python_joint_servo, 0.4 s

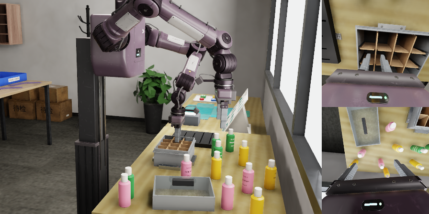R joints -55 145 33 90 -54 28 128, 542 -300 294, 0 0 -100, -19 98 0, 110. L joints 75 20 -117 107 -63 -23 -5, 315 53 92, 1 0 -100, 1 -100 0, 30. Torso joints 930. Base. Camera 621 -1544 624, -23 95 -23, 97 24 2
right.servo_j([-0.965, 2.523, 0.568, 1.569, -0.945, 0.482, 2.237])
right.gripper.move(0.110)
left.servo_j([1.314, 0.350, -2.041, 1.872, -1.098, -0.402, -0.079])
left.gripper.move(0.030)
torso.move(0.930)
base.move(0.000, 0.000, 0.000)

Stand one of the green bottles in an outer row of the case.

right.servo_j([-0.967, 2.525, 0.568, 1.566, -0.944, 0.483, 2.237])
left.servo_j([1.443, 0.328, -1.971, 1.881, -1.169, -0.387, -0.087])
left.gripper.move(0.039)
